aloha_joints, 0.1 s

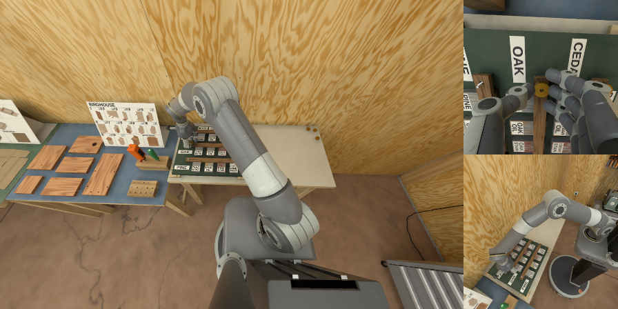R joints -36 56 8 78 -24 54 34, 558 424 74, 0 0 -100, 100 -3 0, 21, tips 0 -22 176, 30 16 176, 0 23 178, -30 16 177. Torso joints 866. Base. Camera 7 157 878, 50 1 -87, 1 -100 0
[-0.620, 0.984, 0.137, 1.357, -0.415, 0.947, 0.593, 0.14, 0.000, -0.022, 0.176, 0.030, 0.016, 0.176, 0.000, 0.023, 0.178, -0.030, 0.016, 0.177, 0.866, 0.000, 0.000, 0.000]

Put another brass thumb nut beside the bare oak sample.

[-0.621, 0.986, 0.138, 1.354, -0.417, 0.947, 0.588, 0.12, 0.000, -0.023, 0.176, 0.030, 0.016, 0.176, 0.000, 0.024, 0.178, -0.030, 0.016, 0.177, 0.866, 0.000, 0.000, 0.000]
